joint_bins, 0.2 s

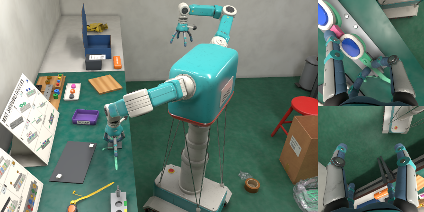R joints 116 104 -98 118 -67 94 169, 345 -420 255, -1 0 -100, 69 72 -1, 126, tips 0 -73 123, 72 0 123, 0 72 123, -72 0 123. L joints 61 111 -92 132 -94 47 -105, 280 449 21, 9 -9 -99, -76 -65 -1, 7, tips 0 10 111, 91 0 113, 0 -10 111, -100 0 105. Torso joints 390. Base. Camera -464 1404 1043, 39 -74 -55, -87 -49 4

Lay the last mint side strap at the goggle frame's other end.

128 128 128 128 128 128 128 255 128 128 128 128 128 128 128 128 128 128 128 128 128 128 128 128 128 128 128 0 128 128 128 128 128 128 128 128 128 128 128 128 128 128 128 128
